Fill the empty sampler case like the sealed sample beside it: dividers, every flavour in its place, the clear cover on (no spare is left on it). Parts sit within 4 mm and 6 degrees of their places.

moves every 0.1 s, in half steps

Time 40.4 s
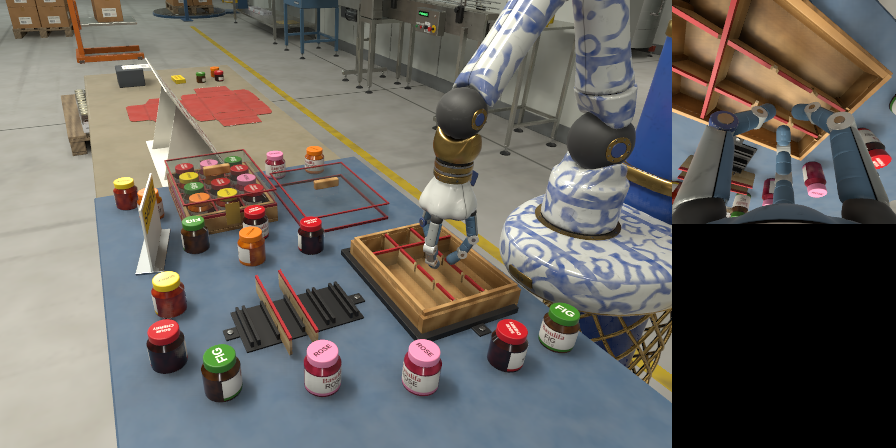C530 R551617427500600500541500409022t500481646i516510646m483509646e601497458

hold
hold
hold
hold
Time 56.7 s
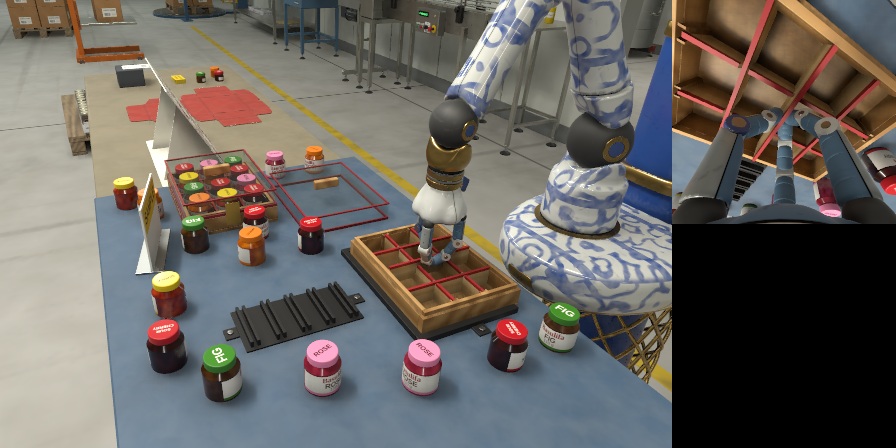C530 R549624435498600502541502409000t500491647i505505646m494505645e597499460

R500514500
hold
hold
hold
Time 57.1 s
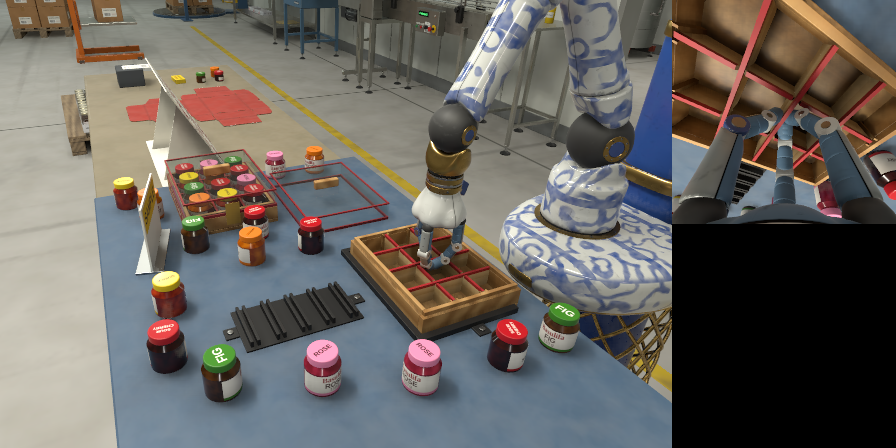C530 R549625435498600502540502409000t500491647i505505646m494505645e595499460

Rt500510495i489492493m511493493
R500496500t500501500i499500500m501500500
R500492500t500499500i501500500m499500500
R500486500t500499499i501501499m499500499
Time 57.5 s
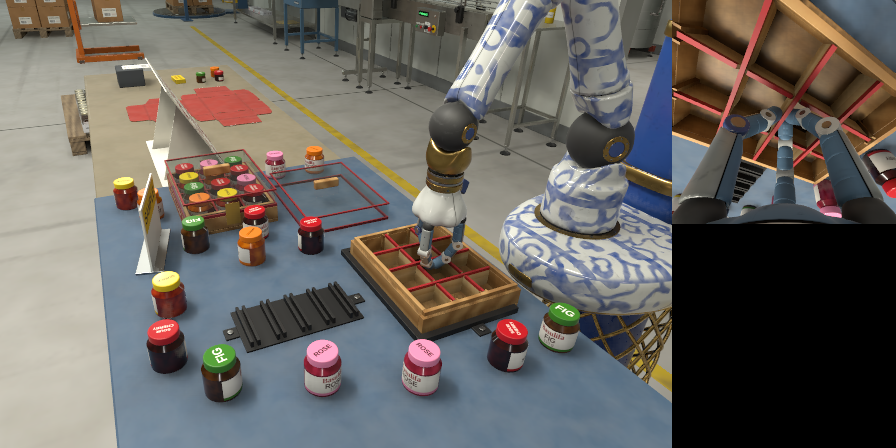C530 R549624435498600502541502409004t500489648i507506647m493506646e596499460

R493468505500502500500t500498499i501500499m498500499
R481450509500506500500t500498499i502501499m498501499
R446450524499518501500t500492499i508504500m492504500
R413458539497530500500t500487499i513506500m487506501
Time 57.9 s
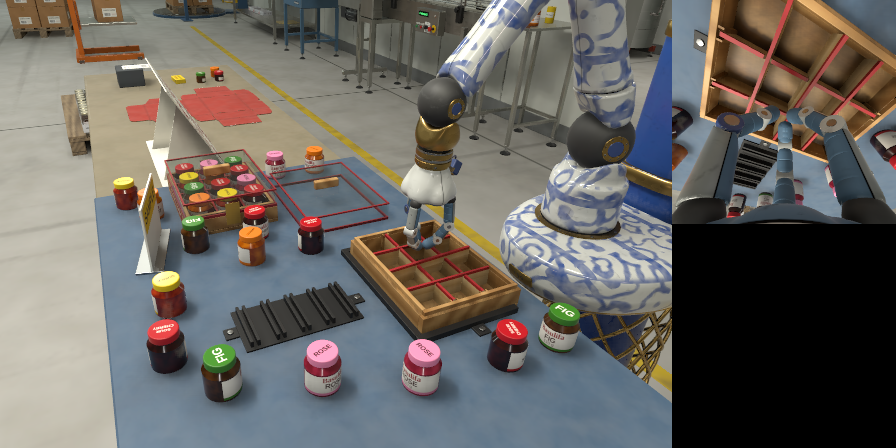C530 R541614438497600501532502405013t500484646i511508646m489508645e600498461

R393470549497538500500t500484500i517508501m483508502
R389478550499540501500t500483500i518509500m482509501
R391482552497540503500t500487500i514507500
R389486553497540503500t500492500
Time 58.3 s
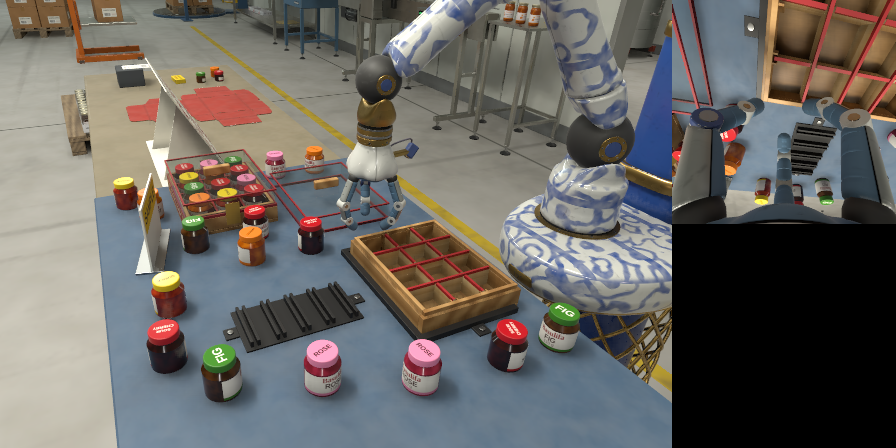C530 R518609449498600499503499400053t500465646i529517646m471517646e588503464

R388486552499540504500m496502500
R386486550499540504500
R388486552499540504500
R388486552499540504500
